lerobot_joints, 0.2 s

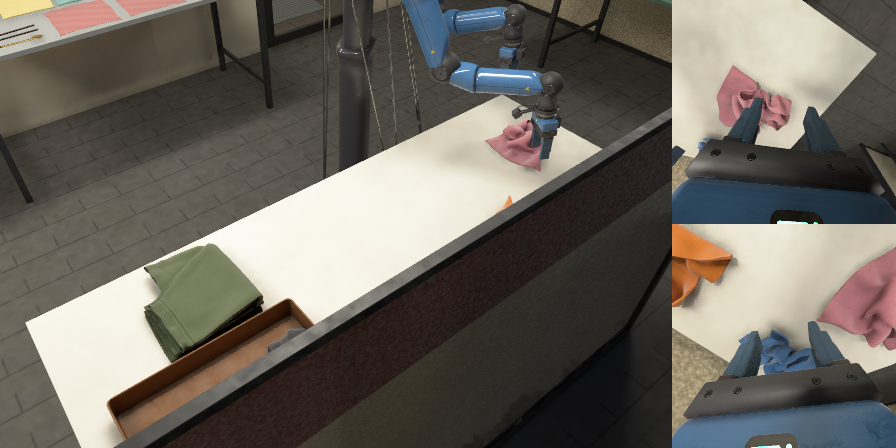R joints 6 19 80 -2 -92 -29, 572 -279 147, 10 -5 -99, -37 92 -9, 65. L joints -22 2 110 1 -105 2, 435 67 192, 10 -6 -99, 34 94 -2, 59. Torso joints 826. Base. Camera 386 -1896 1246, -21 69 -69, 96 29 0
{"right_j1.pos": 6.2, "right_j2.pos": 18.8, "right_j3.pos": 79.7, "right_j4.pos": -2.5, "right_j5.pos": -92.2, "right_j6.pos": -28.5, "right_grip.pos": 69, "left_j1.pos": -22.1, "left_j2.pos": 2.0, "left_j3.pos": 110.0, "left_j4.pos": 1.2, "left_j5.pos": -105.2, "left_j6.pos": 2.4, "left_grip.pos": 63, "t1.pos": 826.3, "forward.pos": 0.0, "left.pos": 0.0, "turn_left.pos": 0.0}

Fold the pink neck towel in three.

{"right_j1.pos": 5.4, "right_j2.pos": 19.3, "right_j3.pos": 78.8, "right_j4.pos": -2.7, "right_j5.pos": -92.6, "right_j6.pos": -36.8, "right_grip.pos": 69, "left_j1.pos": -23.9, "left_j2.pos": 1.8, "left_j3.pos": 109.4, "left_j4.pos": 0.7, "left_j5.pos": -104.8, "left_j6.pos": 3.1, "left_grip.pos": 59, "t1.pos": 826.3, "forward.pos": 0.1, "left.pos": 0.1, "turn_left.pos": 0.0}
